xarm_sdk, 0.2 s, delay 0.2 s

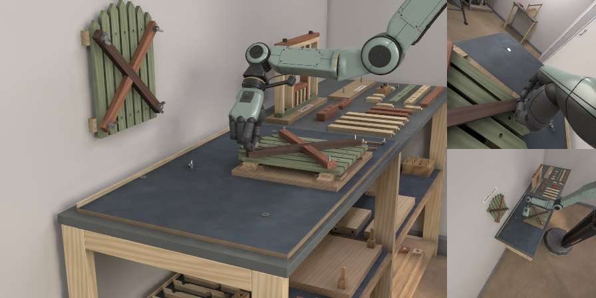R 623 139 78, 0 -1 -100, -4 100 -1, 2, tips 22 41 129, 24 70 130, 8 53 81, -13 50 72. Base. Camera -33 1626 580, 43 -86 -29, -90 -44 -2
arm.set_servo_cartesian([623.3, 138.7, 78.3, -179.7, -0.1, -177.8])
arm.set_gripper_position(13)
arm.move_thumb(22.2, 40.6, 129.1)
arm.move_index(24.4, 69.7, 130.4)
arm.move_middle(8.4, 53.1, 80.5)
arm.move_ring(-13.3, 50.0, 71.9)
base.move(0.0, 0.0, 0.0)

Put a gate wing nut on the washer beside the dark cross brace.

arm.set_servo_cartesian([622.4, 137.7, 77.2, -180.1, 0.0, -213.3])
arm.set_gripper_position(0)
arm.move_thumb(23.2, 43.4, 128.1)
arm.move_index(25.2, 67.2, 128.7)
arm.move_middle(8.4, 53.1, 80.2)
arm.move_ring(-13.3, 50.5, 71.4)
